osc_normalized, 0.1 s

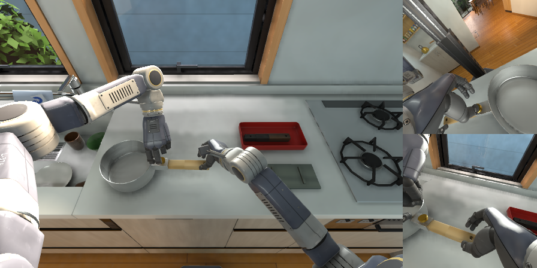R 477 -3 85, 2 48 -87, 100 -3 1, 32, tips 15 23 125, 24 70 125, 6 70 125, -10 43 56, -22 41 51. L 471 148 134, 0 1 -100, 98 17 0, 25, tips 18 -28 124, 25 -69 125, 4 -66 125, -10 -43 56, -22 -41 51. Base. Camera 112 -1 671, 64 0 -77, 0 -100 0

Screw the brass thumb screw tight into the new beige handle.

[-0.044, -0.058, 0.077, 0.000, 0.000, 0.000, -0.17, 0.000, 0.000, 0.000, 0.000, 0.000, 0.000, 0.000, 0.011, 0.001, 0.000, -0.007, 0.007, 0.000, -0.007, 0.001, -0.054, 0.052, 0.065, -0.010, -0.001, 0.298, -0.18, -0.006, 0.002, 0.001, 0.000, 0.006, 0.000, 0.006, -0.003, 0.002, 0.000, 0.001, -0.011, -0.007, 0.001, -0.005, 0.000, 0.000, 0.000]
